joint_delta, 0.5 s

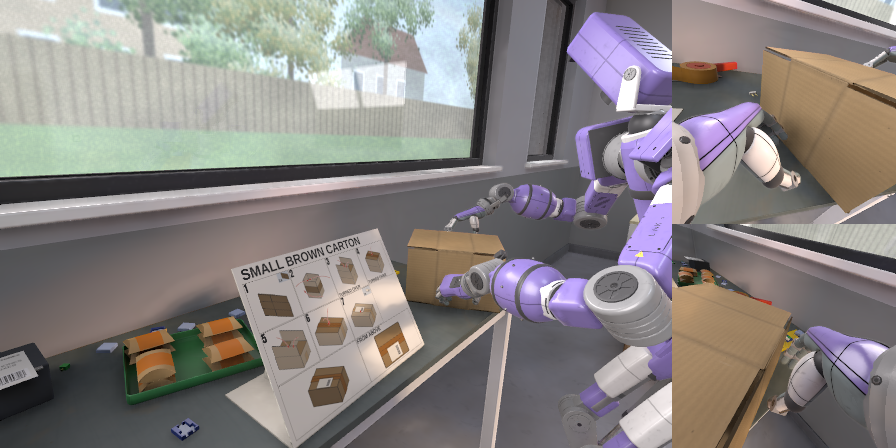R joints 9 49 17 115 64 -58 10, 442 -335 139, 10 32 -94, 99 3 11, 55, tips 15 11 124, 21 82 125, 4 82 126, -12 82 122. L joints 56 40 -65 103 57 -29 43, 429 -21 56, -24 -65 -72, -94 35 0, 55, tips 15 -12 124, 21 -82 125, 4 -82 126, -12 -83 122. Torso joints 440. Base. Camera 464 1013 477, 30 -93 -22, -95 -32 2

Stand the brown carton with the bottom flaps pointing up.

R586365519190869489148501t500500500r500500500 L522521510538529475508501t500500500i500500500m500500500r500500500 B500500500
